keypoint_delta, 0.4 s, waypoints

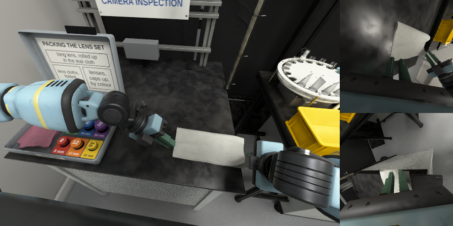R 254 429 173, 16 86 49, -14 51 -85, 13. L -2 421 223, 67 74 -9, 72 -67 -15, 13. Base. Head 8 50. Camera 467, 0 77 64, 100 0 0

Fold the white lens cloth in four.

R503499500499500498499500498 L497497501499501499499501499 B500500500
